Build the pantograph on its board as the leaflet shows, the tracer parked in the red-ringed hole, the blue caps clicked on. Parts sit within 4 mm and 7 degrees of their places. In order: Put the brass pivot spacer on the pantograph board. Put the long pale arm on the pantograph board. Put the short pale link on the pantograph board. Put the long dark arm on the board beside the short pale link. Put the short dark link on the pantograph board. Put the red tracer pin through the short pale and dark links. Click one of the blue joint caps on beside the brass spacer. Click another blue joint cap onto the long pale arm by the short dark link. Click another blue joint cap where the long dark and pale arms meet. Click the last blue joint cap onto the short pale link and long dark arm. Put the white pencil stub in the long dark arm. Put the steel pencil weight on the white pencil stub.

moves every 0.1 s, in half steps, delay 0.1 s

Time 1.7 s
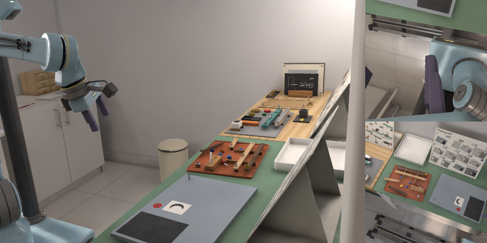C517 R447566458525595517485521403072e358513480

hold
B500505500
B500516500
B500531500
B500543501
B500551501
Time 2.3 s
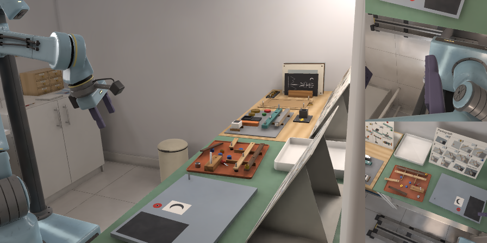C517 R451566466525595517485521403072e361513486

B501554500
B501550500
B500541500
B500528501
B500514500
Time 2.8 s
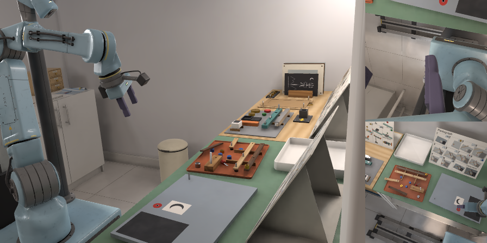C517 R463566489525595517485521403072e373513509

hold
hold
hold
hold
hold
R514504517500492496500
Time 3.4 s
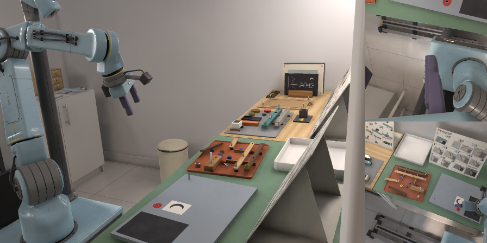C517 R463566490525595517485521403072e375513512

R530510535497484494493
R544514553497476490500
R553518563499470488488
R556522566498466486500
R556524566498464486495
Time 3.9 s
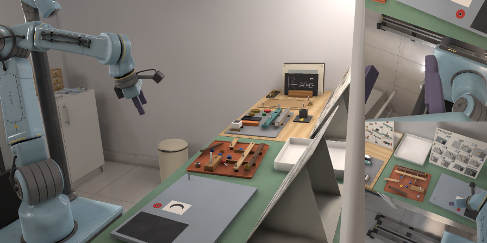C517 R472569501527594520503520402060e379512509

R554524567500464486500
R553524563502466486493
R551526561502466484500
R547526559502464484495
R547528559502464486500
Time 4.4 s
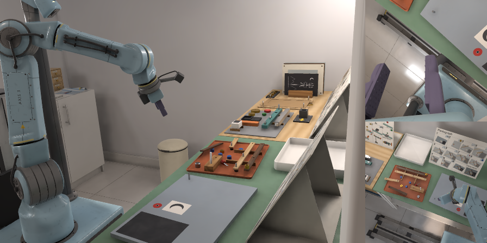C517 R487576518531590530537517409047e392508496

R549528557502466486495
R547528557504466485500
R547528559506464485495
R547530559507464487500
R547530559507464487496
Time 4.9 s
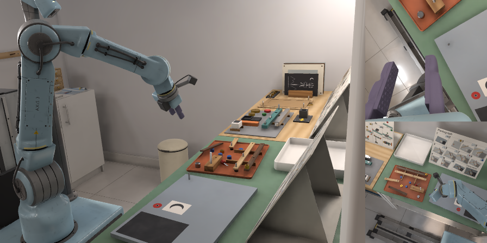C517 R499583534531585543566513426033e415511477

R547530557509466487500
R547530557509466489500
R547530559509466489500
R547532559511466489500
R547534557511464491500
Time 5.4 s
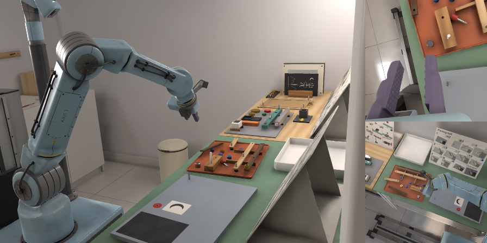C517 R512592550523578558588509453029e442522471

R547536559511464491500
R547538563511466491500e597586503
R547540563513466493500
R551546563513466493500
R552548567511468493500
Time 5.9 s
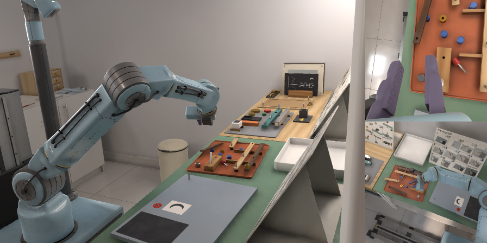C517 R525602567508570571599505485029e469544471

R547546561510472495500
R538538548510476495500
R526526531508484497500
R514516519504492500500
R507506509
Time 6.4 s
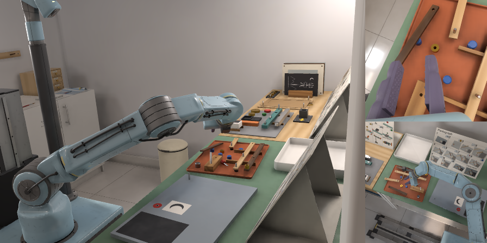C517 R536613581492564577600501510029e485567483

R503504506502498498500
hold
R502500500500500500500
hold
hold
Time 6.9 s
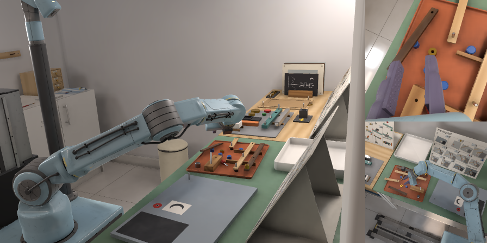C517 R537614583491563577599500512029e486570485

R505522506
R509546511e513536509
R514564517e518548514
R514564517e516546518
R510550515e512536517
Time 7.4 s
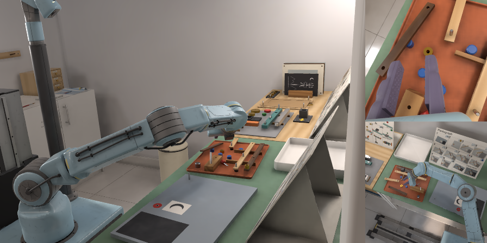C517 R538623585491563577599500512029e488576487

R507532507
R502516504
R500510504
hold
hold
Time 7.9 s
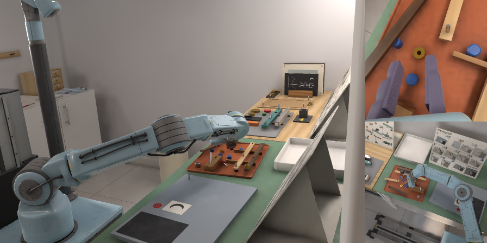C517 R540631587491563577599500512029e490582490

hold
hold
R497514512
R495528525
R493534529500502502500
R494530521
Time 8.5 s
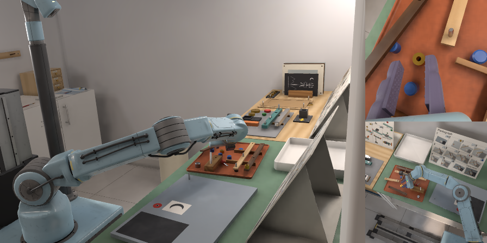C517 R539635591491563577599500512029e490584492

R495524511500500500500
R496514504
R498506500
hold
hold
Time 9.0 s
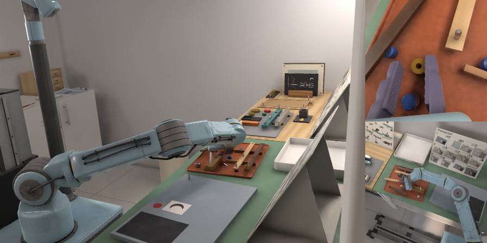C517 R538639593491563577599500511029e491587494

R500500500500500500481
hold
hold
hold
hold
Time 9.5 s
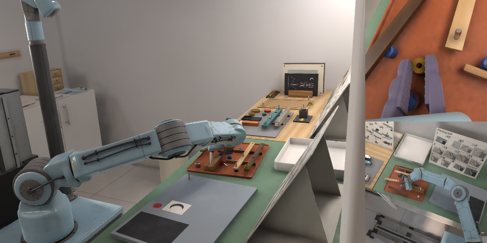C517 R538639593491563577599500511017e491587494

R500500500500500500492
hold
hold
R500478500
R498452496
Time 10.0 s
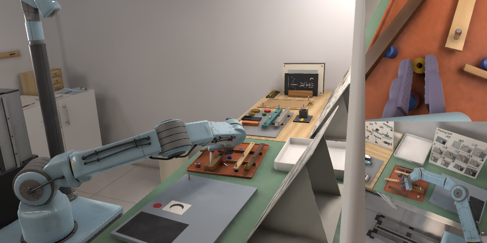C517 R538639593491563577599500511016e491587494

R487434477500502500500
R477430454
R468436433500504500500e479438420
R461448422500504500500
R458464414500504500500
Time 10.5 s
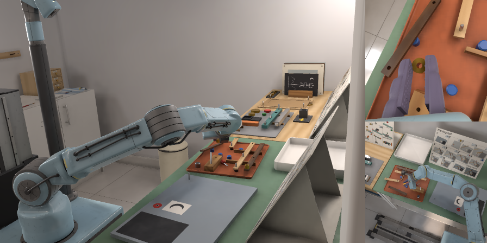C517 R533622582494563577600500508016e487573483

R456476412500506500500
R454484409500506502500
R453490407500506502500e457468406
R455494406500506500500e455474406
R456496408500506500500e452478411
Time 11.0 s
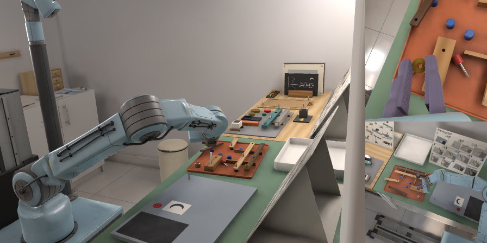C517 R521617557498563578600500502016e477560458

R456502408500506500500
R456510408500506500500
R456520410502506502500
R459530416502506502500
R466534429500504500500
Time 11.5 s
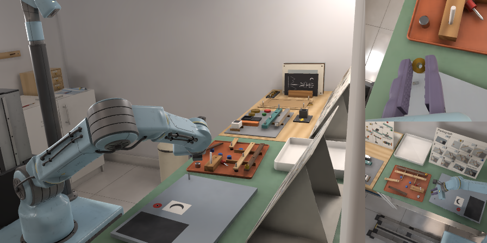C517 R508619533503562579600500496016e463556435

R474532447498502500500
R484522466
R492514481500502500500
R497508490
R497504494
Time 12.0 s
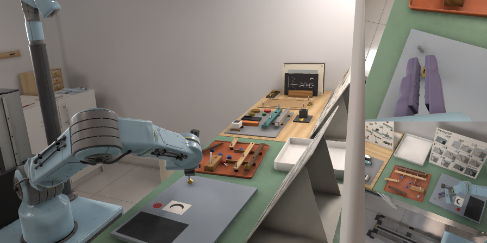C517 R503625522505562578600500494008e456558424

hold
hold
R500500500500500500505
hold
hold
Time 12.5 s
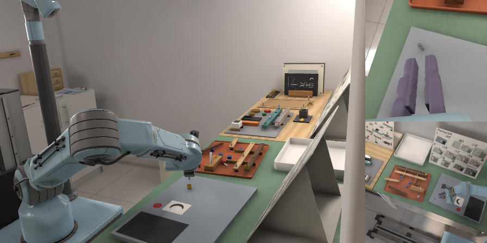C517 R503626521505562578600500494013e455558423

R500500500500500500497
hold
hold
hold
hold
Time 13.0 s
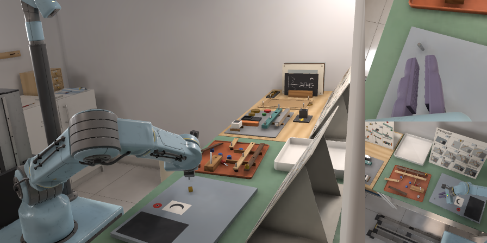C517 R503626521505562578600500494009e455558423

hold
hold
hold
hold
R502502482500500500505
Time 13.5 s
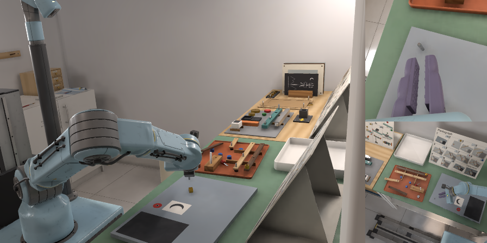C517 R503626521505562578600500494009e455558423

R504502459498500500512
R507502437
R508504429496500500506
R507504433
R504502449498500500500
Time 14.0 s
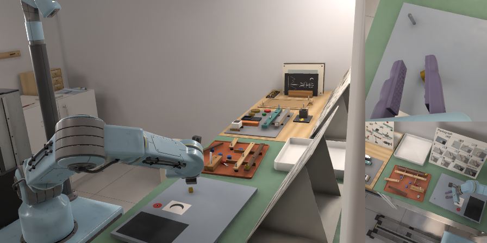C517 R504626507505564577600500494025e450559417

R502502466498500500500
R504502479
R503502490
R501502494500500500503
hold
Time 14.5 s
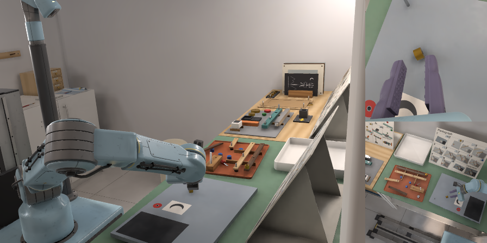C517 R505627500505564576600500494025e446560414

hold
hold
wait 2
R498498502496492500500e506502503
R496496504494482499500
R495496509492474499500
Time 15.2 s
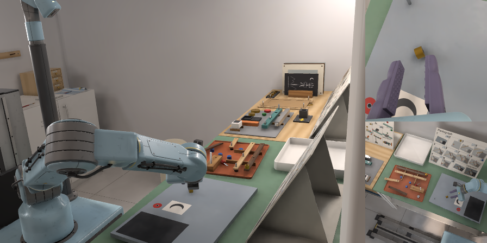C517 R505626500502566575600500498028e446560414

R493498509488470499500
R493498509486466498500
R493498509487464495500
R495498509487464495500
R495498509487466495500
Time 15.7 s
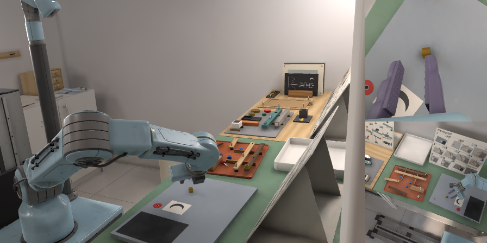C517 R503626502482573565596498528028e453558421

R493498509487466495500e525496529
R495498507489464493500
R495500507489464493500
R495500507489464493500
R496500504489466493500
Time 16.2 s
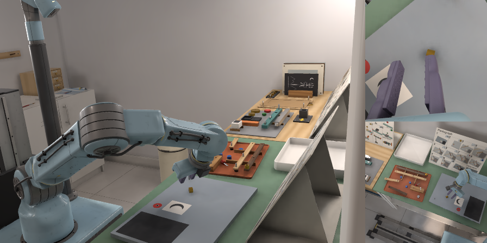C517 R501625504467581548581498559028e459556429

R496500504489466491500
R497498506491464491500
R497498506491464491500e515494529
R496500504491466489500
R497500506493464489500
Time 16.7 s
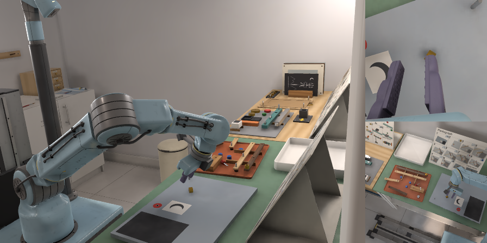C517 R501625506462588529557498582028e463554438

R499498506493464489500
R501500506495466489500
R499500506494466487500
R499500506494464487500e502492520
R497498508497464488500
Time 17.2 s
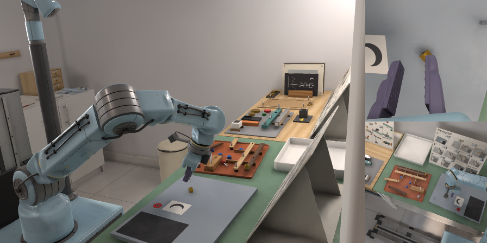C517 R500625507466593511527498596028e465550445

R499500508497466488500
R501500508496466486500
R499500510498466486500
R499500508499470488500
R501500506499474490500
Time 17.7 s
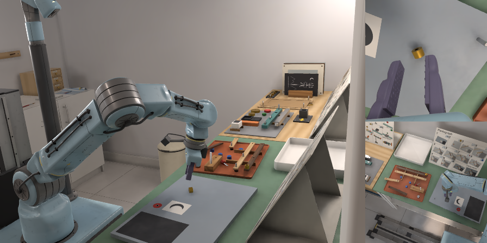C517 R500625509475597499494499600028e465548450

R501500506499482494500
R500500504500490498500
R500500502500496498500
hold
R498500500500500500500
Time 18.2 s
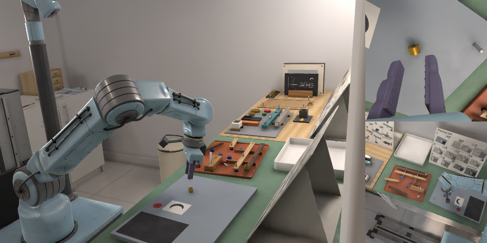C517 R500625510480598496482500598028e465546452

hold
R500500500
hold
R500500500500500498500
R500502498501500492500e497500488
R500506498504500483500
R502508496505500475500
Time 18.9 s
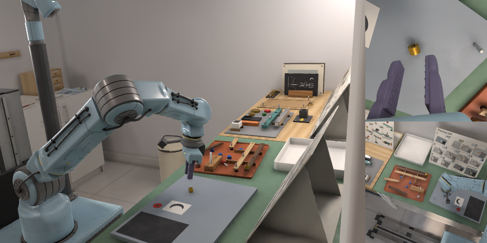C517 R500625510484599497482500598028e464546451

R502508496505500469500
R501508494506500465500
R499510494506500465500
R499508494506502463500e468480485
R501508494506502463500e469480489
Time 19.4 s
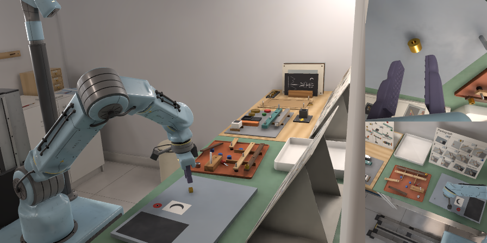C517 R500628509514599502482501598028e457541446

R501506494506500465500
R500506496506500467500
R498506496505500471500
R500506496504500477500
R500508498503500488500
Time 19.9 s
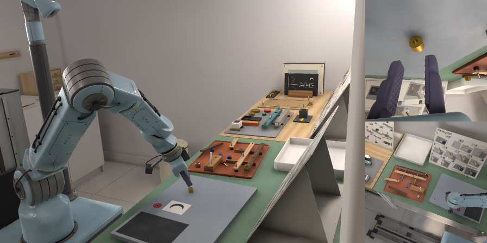C517 R500630508543590507482500598028e450535445

R500510500
R500510500502500498500
hold
hold
hold
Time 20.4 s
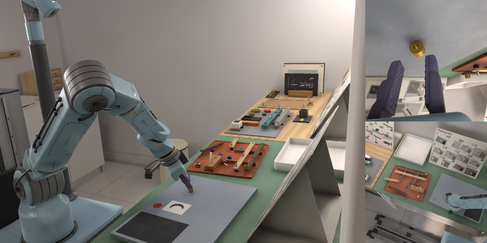C517 R500631508546588509482499598028e450536445

R500518500
R500532502500502500500
R500530500
R500518496
hold
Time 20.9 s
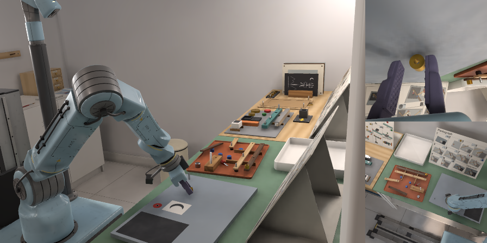C517 R500637508546588508483499599028e454539445

hold
hold
R500500498498500500482
hold
hold
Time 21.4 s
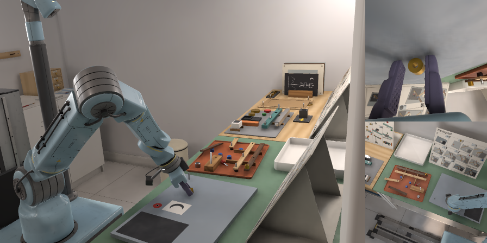C517 R500637507546588508483500599023e454540445

hold
hold
hold
R500500500500500500492
hold
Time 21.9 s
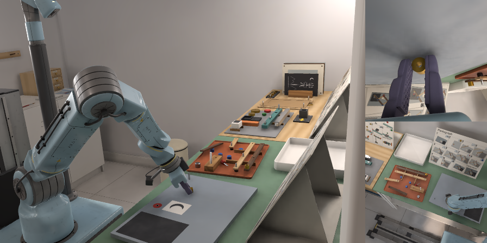C517 R500637507546588508483500599017e455540445

hold
hold
hold
R500480500
R500460502
R498444502500504502500
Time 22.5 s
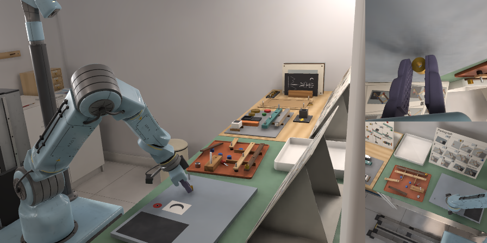C517 R500634507546588508483500599017e453538445

R500444502501506506500
R500462502502514514500
R500486502500524520500
R500500504501526524500e523512508
R498502504501526524500
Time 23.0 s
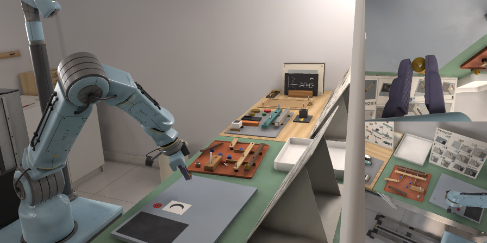C517 R500625508537593502497499600017e447532448

R498502504503526524500
R499502506505526524500
R498502504509528523500
R498502504509528523500
R498500504509526523500
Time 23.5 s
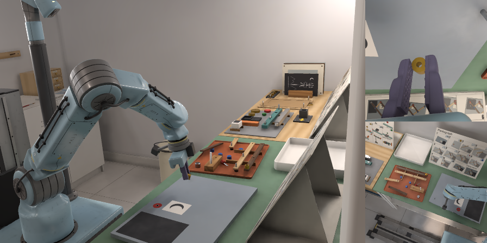C517 R500625509515599500523496597017e453536448

R501502506509526523500e523528487
R499502506511526523500
R499502506510526521500
R498500504510528521500
R499500506510526521500
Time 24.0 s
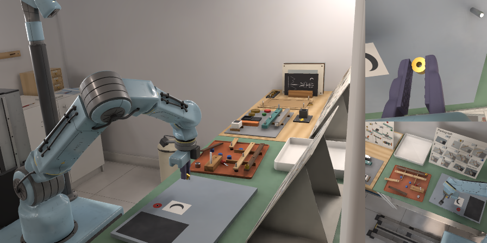C517 R499626510495600508547496588017e458543446

R501500506512526521500
R501500508514526521500
R501500506516528520500
R501500508516526518500e509532469
R501500508518526516500e506534467
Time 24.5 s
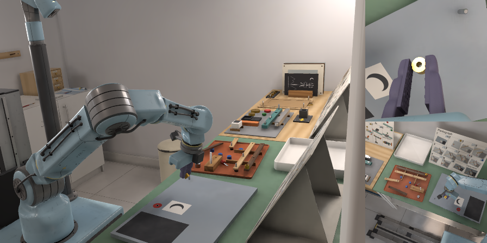C517 R499626512480595523569497572017e461549441

R501500508520526514500e502532466
R501498508520526514500e500530464
R503498508521526512500
R505500510521528512500
R503498508521528512500
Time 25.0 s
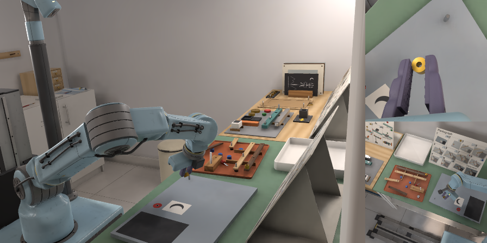C517 R500626515477586546585495552017e462557432

R503498508521526512500
R505498508523526512500
R505498510523526510500e492540463
R505498508523526510500e490540461
R505498508523526508500e488538463
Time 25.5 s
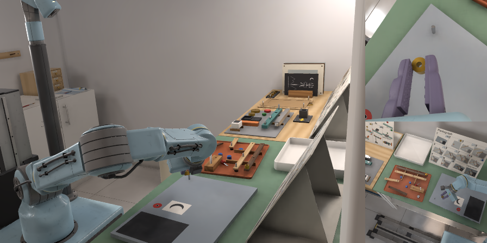C517 R501625517483572567596497528017e460566423

R507500507523528508500
R507500507523528506500
R507498507523526504500
R507498505520522502500
R506500503518518502500
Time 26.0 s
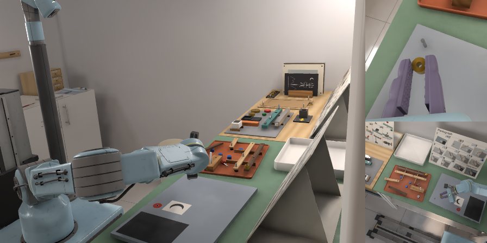C517 R503625519498555583600499503017e457575414

R504500502512514501500
R502500502506508499500
R500500502502504500500
R500502500502502502500
hold
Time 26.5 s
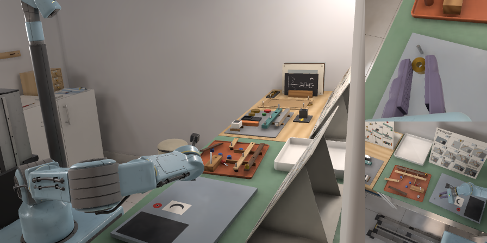C517 R504625520506548587600500493017e456580411

R500500500
hold
hold
R498502518
R498504538
R497506549
